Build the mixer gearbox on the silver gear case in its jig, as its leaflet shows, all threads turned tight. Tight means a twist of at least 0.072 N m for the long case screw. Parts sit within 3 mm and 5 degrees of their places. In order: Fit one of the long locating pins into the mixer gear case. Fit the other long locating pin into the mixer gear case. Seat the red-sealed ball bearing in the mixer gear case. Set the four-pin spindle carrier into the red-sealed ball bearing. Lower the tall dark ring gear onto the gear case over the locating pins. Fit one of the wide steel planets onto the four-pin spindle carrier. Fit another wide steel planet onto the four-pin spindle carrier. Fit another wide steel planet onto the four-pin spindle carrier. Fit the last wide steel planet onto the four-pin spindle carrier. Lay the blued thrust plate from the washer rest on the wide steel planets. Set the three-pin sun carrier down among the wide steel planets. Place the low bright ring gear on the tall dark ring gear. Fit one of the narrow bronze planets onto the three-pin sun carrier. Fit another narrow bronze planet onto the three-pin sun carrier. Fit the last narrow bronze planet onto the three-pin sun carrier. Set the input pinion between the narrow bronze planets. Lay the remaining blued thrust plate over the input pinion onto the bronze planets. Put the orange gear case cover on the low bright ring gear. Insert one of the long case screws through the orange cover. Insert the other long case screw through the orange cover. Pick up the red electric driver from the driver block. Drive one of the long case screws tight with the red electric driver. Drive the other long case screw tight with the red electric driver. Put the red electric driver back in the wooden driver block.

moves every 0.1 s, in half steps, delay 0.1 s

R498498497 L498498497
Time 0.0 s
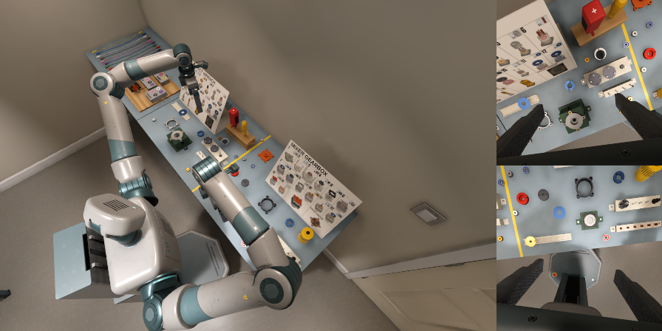C561 R473708324500600500542500409128e519655255 L434714465500600500542500409128e355661435

hold
L499498498
L500500497502502499500
L502500499502502496500
L502502499504504495500
L503504500505506494500e488508501
L504508502506508491500
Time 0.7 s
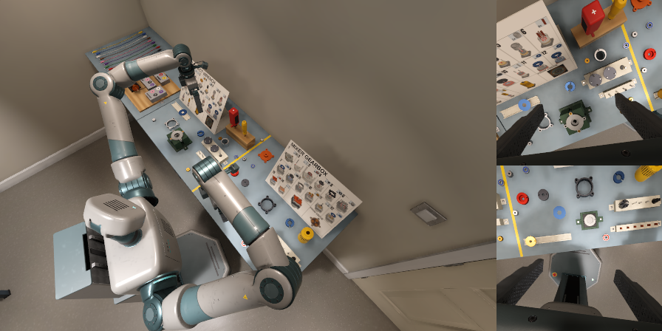C561 R473707324500600500542500409128e519655255 L434715465502600501541500409128e354663435

L507508503507508490500e483510500
L508510501508510487500e481512501
L511510502509512486500e477512499
L513512501511514485500e477518502
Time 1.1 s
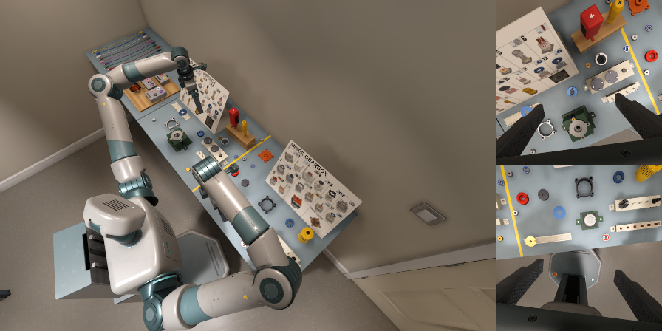C561 R473707324500600500542500409128e519655255 L435716466507600504537502407128e352664435

L516512498511514485500e475522503
L520512498512516482500e474526504
L524512495513518481500e472530505
L530512493515522477500e472534505
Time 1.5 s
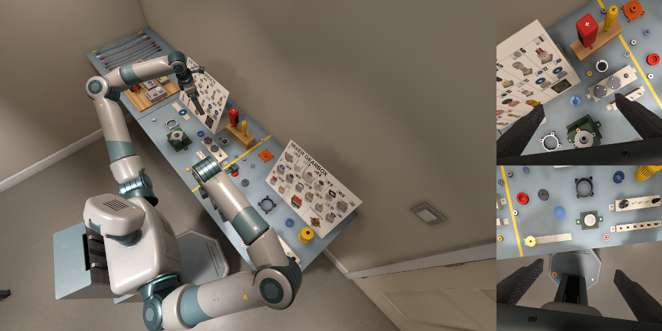C561 R473707324500600500542500409128e519655255 L439719466517598510528505404128e346668435

L533512488517524476500e469538505
L540508484519526474500e472540505
L543508481519528474500e473542507
L546506479520530473500e474546509
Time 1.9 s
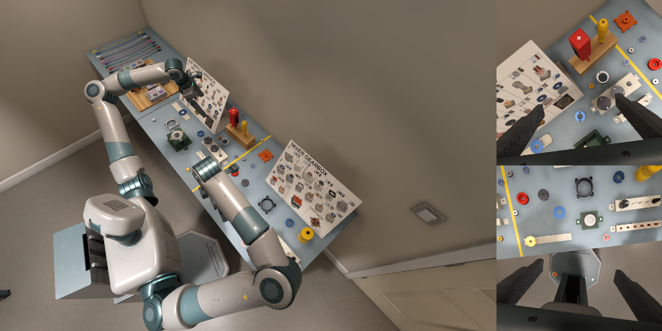C561 R473707324500600500542500409128e519655255 L443721465530594515518510402128e342673436

L546506482522530472500e474550509
R500500497 L545508487527530473500e477554509
L543512498532530477500e481556511
L540518511538530480500e485560513
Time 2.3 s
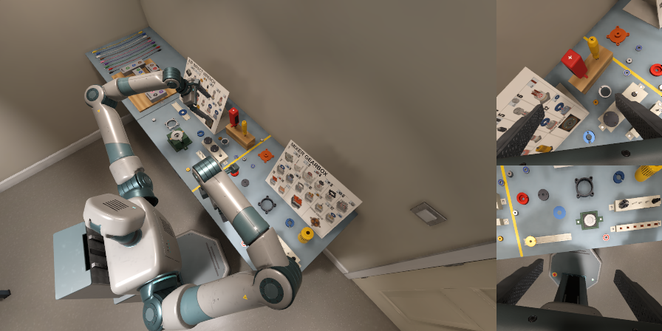C561 R473708324500600500542500409128e519655255 L452723463548585521502523403128e336683437

L538522522543530484500e488562514
L539524526547530486500e493564515
L542522524551532488500e499566516
L549518517553534489500e504564516
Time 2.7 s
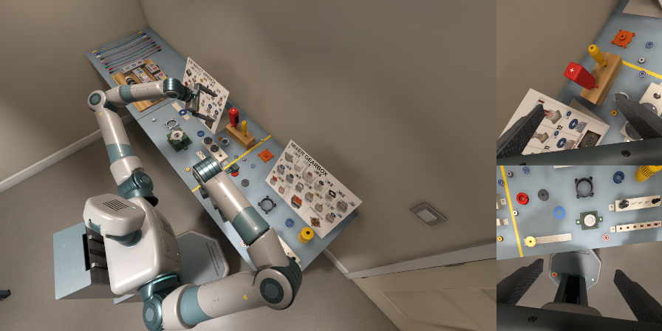C561 R473708324500600500542500409128e520655255 L458727467560574531489545411128e335692439

L558514505556536489500e511566519
L566506489558540488500e518564519
L576496475559542487500e520566520
L584476462559544480500e523558518
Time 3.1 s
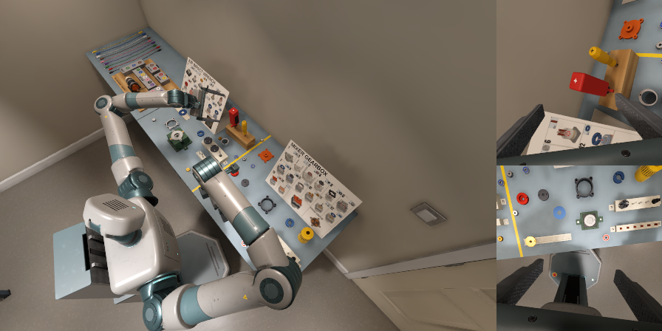C561 R473708324500600500542500409128e520655254 L466729469569562538478568430128e336700441

L588444459558542471500e521544515
R498498497 L582410460550540459500e513532511
L567384467539538452500e502518503
L547370473529534447500e494512499
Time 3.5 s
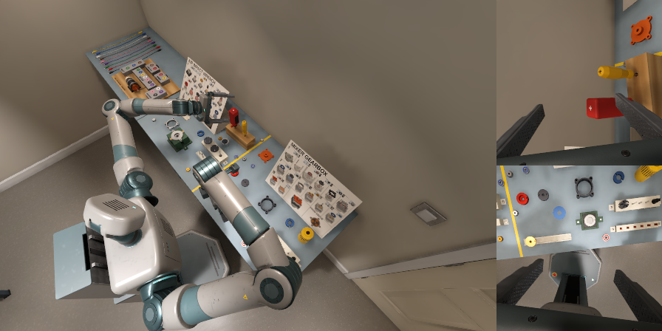C561 R473708324500600500542500409128e519655255 L482720463587535535478591464128e339709444

L527366476524534448500
L512368472523534449500
L497374465522536452500
L487384458523538456500
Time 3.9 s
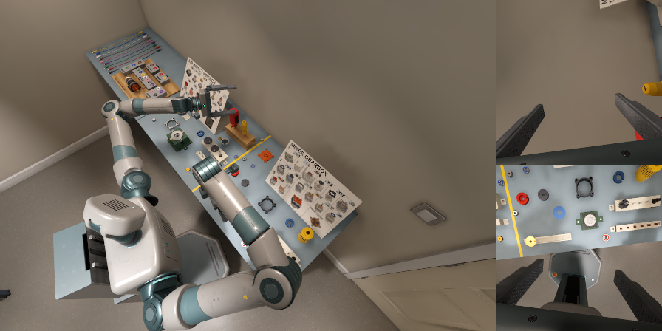C561 R473708324500600500542500409128e519655255 L487700459598504520500598480128e336709443

L475394449525542460500
L466406439528544463500
L457420423533546467500
L455436397539550469500e497516502
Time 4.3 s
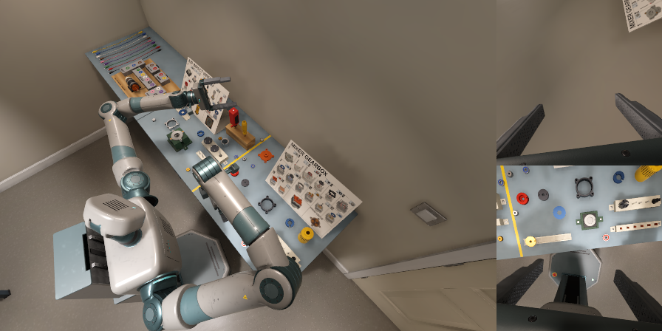C561 R473708324500600500542500409128e519655255 L483683451598481496518598492128e333710441

L458456370547552473500e507518507
L465476345554554476500e522520514
L470496335561554478500e536514519
L469514330565552480500e541512522
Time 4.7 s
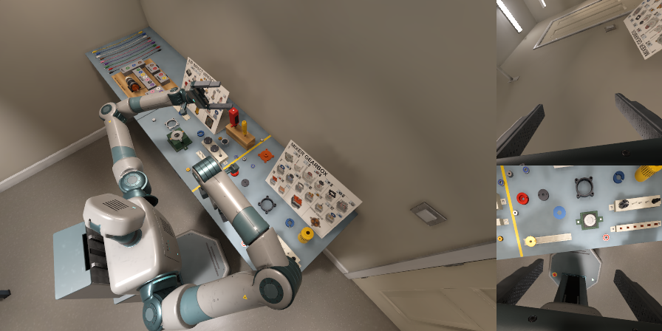C561 R473708324500600500542500409128e519655255 L477676431589473464533594510128e335712443

L465530335566552482500e545508522
L459542344567550484500
L456556357567550487500
L451566370568548488500
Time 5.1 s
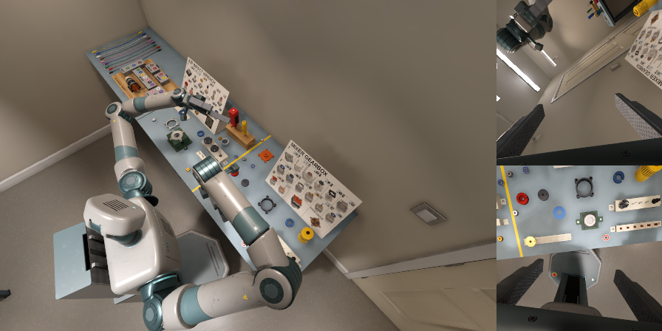C561 R473708324500600500542500409128e519655255 L473680409575482436545584529128e340713445

L449576389567546491500e550494518
Re501500502 L448582407567544491500e545484514
L448588424567544494500e544480513
L446594438568542495500e543474511
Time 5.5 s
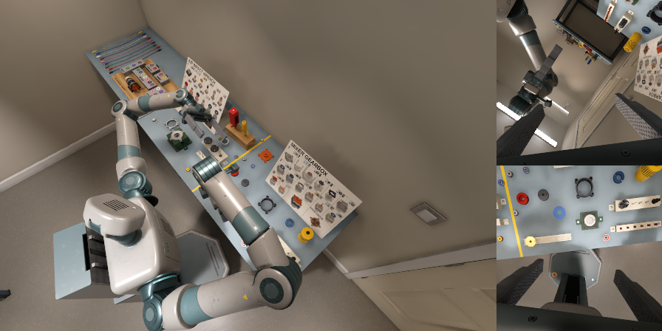C561 R473707324500600500542500409128e519655255 L465691390556505417559567544128e347713447

L441602449576544497500e541468510
L443602469576542500500e541464510
L450590492568536503500e535464507
L454582508564532503500e531464505
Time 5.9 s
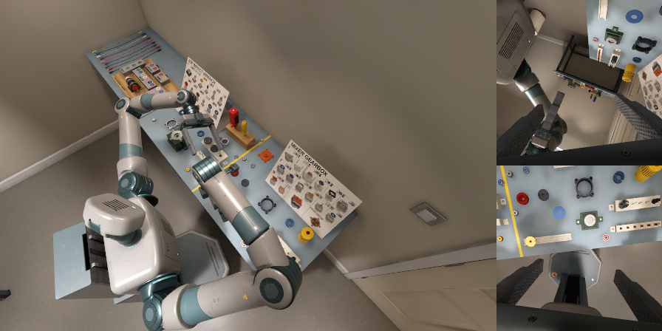C561 R473708324500600500542500409128e519655255 L456708382535540415572546552128e353707449

L456576522562528504500e527462503
L460568534560524504500e523464501
L464558543558522505500e524460500
L466550549556520506500e522462499
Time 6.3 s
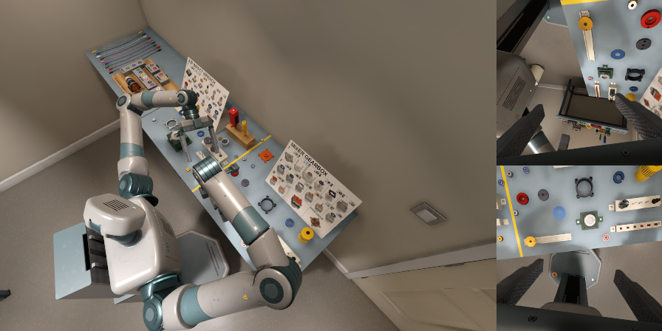C561 R473707324500600500542500409128e519655255 L450721386522568430580529553128e357702449

L468542555555518507500e520460498
L470534558550514508500e515464497
L472526560549512509500e510466497
L473518561546510509500e512468496
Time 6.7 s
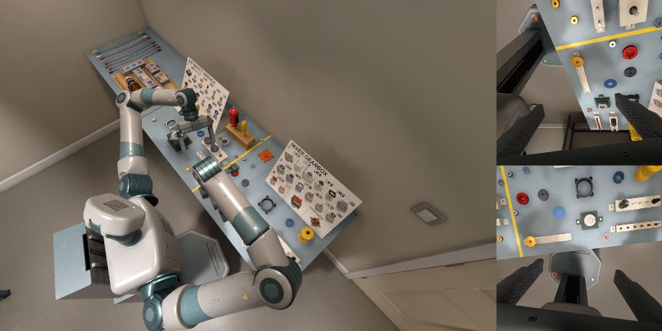C561 R473708324500600500542500409128e519655255 L445728395513586450584517552128e359696449

L474512560543510508500e509468496
L478506558540508508500e506468495
L478502555537506508500e506472495
L480496551535504507500e504472495
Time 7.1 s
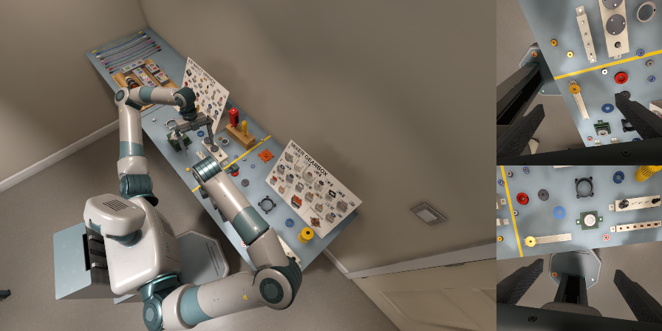C561 R473708324500600500542500409128e519655255 L441730405506596471586509550128e360692448

L482494547531504505500e504478495
L483492542528502505500e501478494
L484492539525502504500
L486490532521502505500
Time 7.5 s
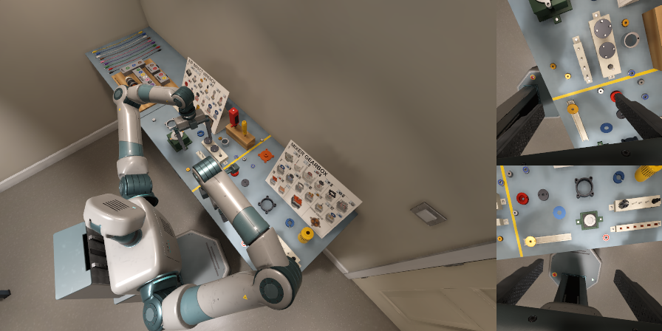C561 R473708324500600500542500409128e519655255 L438730412503599486587504550128e360689448

L487490527518500504500
L490492520515500504500
L491494514511500502500
L494494509507500503500
